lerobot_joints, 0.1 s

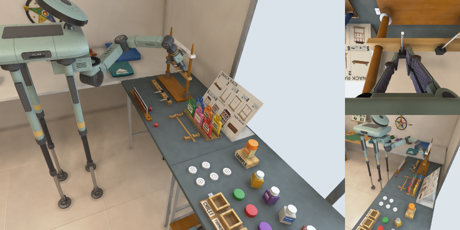R joints -45 106 75 96 101 82 126, 862 -45 1035, 58 0 -81, 0 100 0, 17. Torso joints 618. Base. Camera 85 -1321 1772, 39 68 -62, 90 -43 9
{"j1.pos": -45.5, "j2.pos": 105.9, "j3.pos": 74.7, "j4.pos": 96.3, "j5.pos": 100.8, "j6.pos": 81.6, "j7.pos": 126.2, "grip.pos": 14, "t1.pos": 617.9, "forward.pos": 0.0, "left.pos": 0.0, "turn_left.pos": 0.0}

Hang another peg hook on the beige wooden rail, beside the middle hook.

{"j1.pos": -45.6, "j2.pos": 105.6, "j3.pos": 74.9, "j4.pos": 96.5, "j5.pos": 101.0, "j6.pos": 81.3, "j7.pos": 126.0, "grip.pos": 0, "t1.pos": 617.8, "forward.pos": 0.1, "left.pos": 0.0, "turn_left.pos": 0.0}
